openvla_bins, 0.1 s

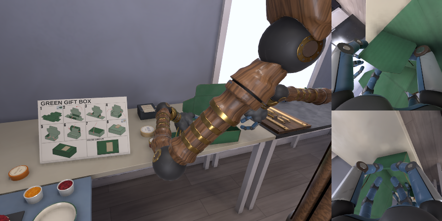R 438 67 1085, -32 53 78, -85 20 -49, 39, tips 0 -28 180, 29 0 179, 0 30 178, -33 0 180. L 204 124 1097, 76 45 46, -59 79 20, 55, tips 0 45 176, 81 -1 181, 0 -30 179, -104 3 179. Base. Camera 632, 4 -90 -44

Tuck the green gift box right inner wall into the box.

125 125 126 124 125 124 53 128 128 128 128 128 128 128 128 128 128 128 128 128 128 128 128 128 128 87 128 128 128 128 128 128 128 128 128 128 128 128 128 128 128
